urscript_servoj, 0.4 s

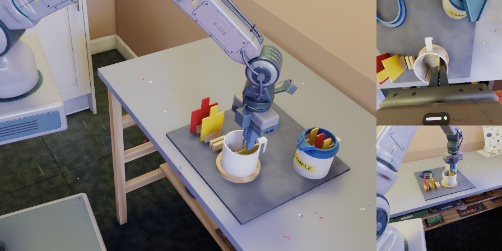R joints 33 52 -5 78 5 51 -48, 553 -368 930, 0 0 -100, 13 -99 0, 2. Torso joints 590. Base. Camera 50 -1026 1687, 34 67 -66, 91 -41 6
servoj([0.5835, 0.9023, -0.0933, 1.3602, 0.0919, 0.8847, -0.8333])
rq_move(251)
set_torso([0.590])
set_base([0.000, 0.000, 0.0000])

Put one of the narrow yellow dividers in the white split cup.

servoj([0.5840, 0.9025, -0.0930, 1.3614, 0.0922, 0.8837, -0.8340])
rq_move(225)
set_base([0.000, 0.000, 0.0001])
